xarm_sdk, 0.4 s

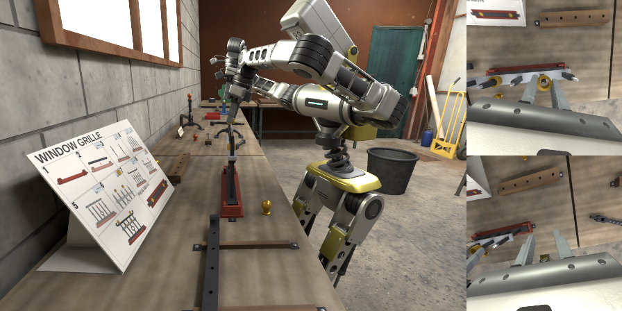R 324 -331 323, 19 -7 -98, -35 -94 0, 38. L 385 -122 260, 24 -18 -96, -61 -79 0, 27. Base. Camera 729 725 408, -37 -88 -30, -92 38 1
right.set_servo_cartesian([323.7, -331.0, 322.5, 180.0, -11.6, -20.4])
right.set_gripper_position(292)
left.set_servo_cartesian([384.6, -121.7, 260.4, -179.9, -17.2, -37.6])
left.set_gripper_position(207)
base.move(0.0, 0.0, 0.0)

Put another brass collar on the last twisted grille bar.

right.set_servo_cartesian([323.8, -331.0, 322.6, 180.0, -11.5, -20.4])
left.set_servo_cartesian([384.9, -121.5, 251.6, -179.9, -17.2, -37.6])
left.set_gripper_position(0)
